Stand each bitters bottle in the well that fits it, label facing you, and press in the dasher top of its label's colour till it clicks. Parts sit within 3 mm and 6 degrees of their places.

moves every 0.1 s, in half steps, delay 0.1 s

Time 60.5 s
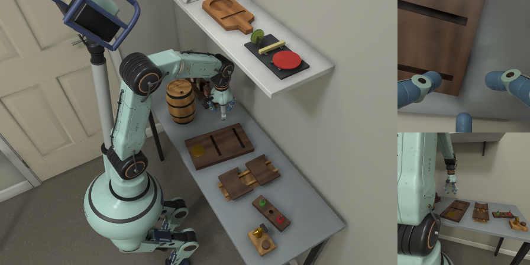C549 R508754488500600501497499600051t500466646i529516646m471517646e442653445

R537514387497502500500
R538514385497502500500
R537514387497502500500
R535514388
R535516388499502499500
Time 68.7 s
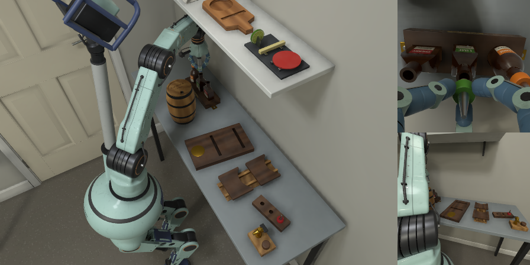C549 R486749565500600500501500600018t500483646i515509646m486509646e449674487

R500510500
R500510500
R500510500
R500510500
R500510500
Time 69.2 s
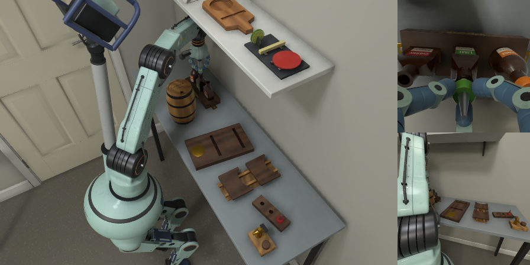C549 R486752565500600500501500600018t500483646i515509646m486509646e449674487

R500512500
R500512500
R500510500
R500510500
R500510500
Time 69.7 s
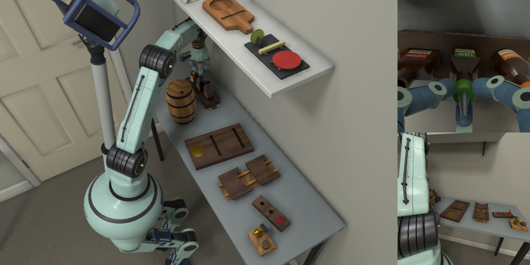C549 R486755565500600500501500600018t500483646i515509646m486509646e449674487

R500512500
R500516500
R500500500
hold
hold
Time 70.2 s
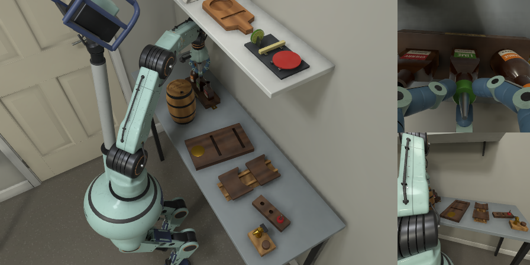C549 R486755565500600500501500600018t500483645i515509646m486509646e449674487

hold
hold
hold
R500498500
R500496500
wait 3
R500500500t500509496i487493494m512493494
Rt500499500i499500500m501500500
R501500499t500498500i502501500m498501500
R500498500t500496500i503502500m497502500
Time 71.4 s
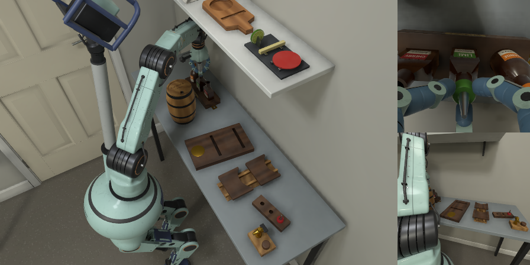C549 R486755565500600500501500600021t500481646i517510647m485509647e449674487

R500480500t500490500i509505499m489506499
R500460497t500486500i512507499m486508499
R504458480t500490501i509505500m489506500
R507468458
R514484427500498500500
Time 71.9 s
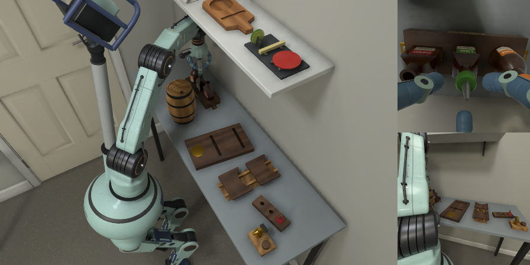C549 R486747562500600500501500600049t500467646i528516646m472517646e448670483

R522496403
R527504388
R531510381
R533512382
R535512385
